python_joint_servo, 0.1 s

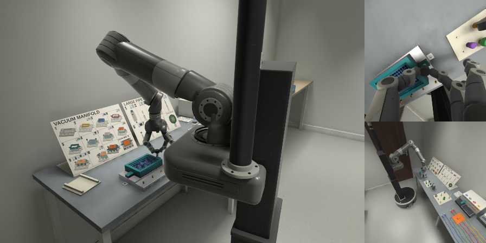R joints -7 63 -53 109 -94 -57 -112, 475 -298 898, 0 -2 -100, -75 -66 1, 19, tips 0 -23 175, 30 99 175, 0 19 177, -30 106 172. Torso joints 882. Base. Camera -165 668 1467, 42 -84 -34, -89 -45 -1
arm.servo_j([-0.119, 1.107, -0.932, 1.905, -1.643, -0.988, -1.960])
arm.gripper.move(0.019)
arm.move_thumb(0.000, -0.023, 0.175)
arm.move_index(0.030, 0.099, 0.175)
arm.move_middle(0.000, 0.019, 0.177)
arm.move_ring(-0.030, 0.106, 0.172)
torso.move(0.882)
base.move(0.000, 0.000, 0.000)

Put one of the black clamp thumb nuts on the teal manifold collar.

arm.servo_j([-0.116, 1.113, -0.925, 1.903, -1.637, -0.982, -1.965])
arm.gripper.move(0.005)
arm.move_thumb(0.000, -0.006, 0.169)
arm.move_middle(0.000, -0.007, 0.166)
arm.move_ring(-0.030, 0.108, 0.170)
